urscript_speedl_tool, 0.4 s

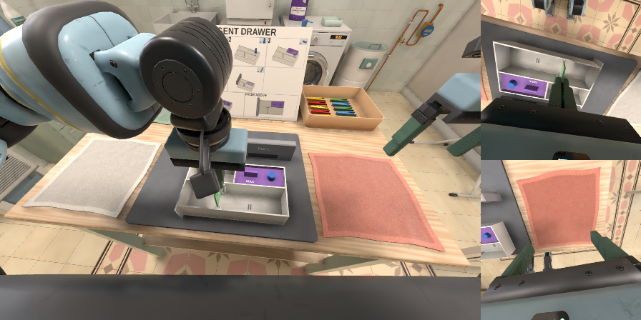R 334 213 196, -1 100 0, 100 1 0, 110. L -46 276 165, 0 100 -1, -100 0 10, 2. Base. Head 0 52. Camera 406, 0 78 62, 100 0 0

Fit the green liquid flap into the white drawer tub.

speedl(in_tool([0.000, 0.000, 0.000, 0.00, 0.00, 0.00]), a=5) # right
rq_move(0) # right
speedl(in_tool([-0.001, 0.000, 0.073, 0.00, 0.00, 0.00]), a=5) # left
rq_move(255) # left
set_base([0.000, 0.000, 0.000])
set_head([0.00, 0.00])
